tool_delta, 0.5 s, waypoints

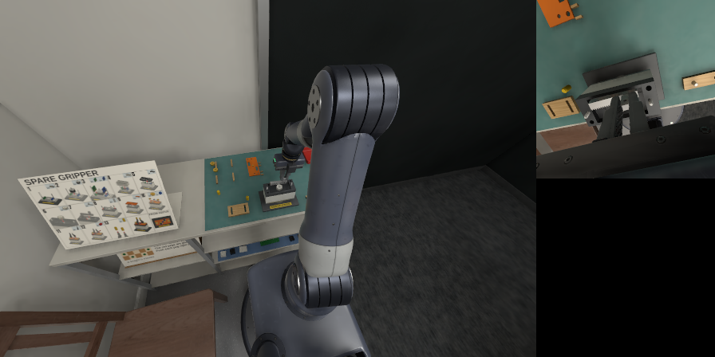R 74 590 473, -10 99 -1, 97 10 22, 12. Base. Head -13 52. Camera 732, 1 79 62, 100 -1 0

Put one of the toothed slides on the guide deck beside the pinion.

R499496506490504500488 B500500500
